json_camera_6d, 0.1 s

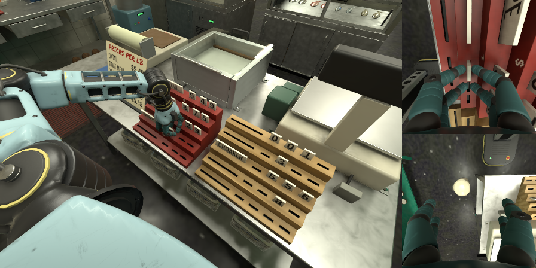R 534 237 138, 0 64 77, -78 -48 40, 112, tips 19 -66 131, 19 66 131, -19 66 131, -19 -66 131. L -109 -17 688, 7 56 83, 62 -68 40, 9, tips 19 12 130, 19 -13 131, -19 -9 130, -19 9 130. Base. Head 39 50. Camera 598, 0 -64 -77
{"right": {"position": [0.534, 0.237, 0.138], "rotation": [-0.629, 0.596, -0.499, -0.777, -0.483, 0.403], "gripper": 0.112, "thumb": [0.019, -0.066, 0.131], "index": [0.019, 0.066, 0.131], "middle": [-0.019, 0.066, 0.131], "ring": [-0.019, -0.066, 0.131]}, "left": {"position": [-0.109, -0.017, 0.688], "rotation": [-0.783, -0.481, 0.395, 0.618, -0.675, 0.402], "gripper": 0.009, "thumb": [0.019, 0.012, 0.130], "index": [0.019, -0.013, 0.131], "middle": [-0.019, -0.009, 0.130], "ring": [-0.019, 0.009, 0.130]}, "base": [0.000, 0.000, 0.000], "head": [0.680, 0.874]}

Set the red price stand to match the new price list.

{"right": {"position": [0.533, 0.237, 0.138], "rotation": [-0.629, 0.596, -0.499, -0.777, -0.483, 0.403], "gripper": 0.112, "thumb": [0.019, -0.066, 0.131], "index": [0.019, 0.066, 0.131], "middle": [-0.019, 0.066, 0.131], "ring": [-0.019, -0.066, 0.131]}, "left": {"position": [-0.102, -0.024, 0.665], "rotation": [-0.782, -0.483, 0.393, 0.618, -0.683, 0.390], "gripper": 0.016, "thumb": [0.019, 0.015, 0.131], "index": [0.019, -0.017, 0.131], "middle": [-0.019, -0.015, 0.131], "ring": [-0.019, 0.015, 0.131]}, "base": [0.000, 0.000, 0.000], "head": [0.679, 0.874]}
